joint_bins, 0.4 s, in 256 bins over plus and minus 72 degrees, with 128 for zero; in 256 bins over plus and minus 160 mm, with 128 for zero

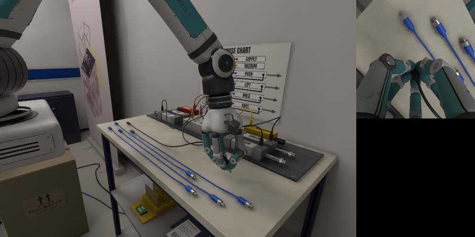R joints 28 30 111 -17 35 -104, 500 -285 61, 0 -20 -98, 0 98 -20, 7, tips 0 -16 144, 12 -4 146, 6 8 144, -5 7 144, -11 -4 145. Torso joints 720. Base. Camera 130 -552 324, 59 75 -30, 79 -62 -1

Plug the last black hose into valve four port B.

120 120 119 143 150 142 12 128 131 125 123 129 122 126 125 124 130 124 123 133 129 123 128 128 128 128
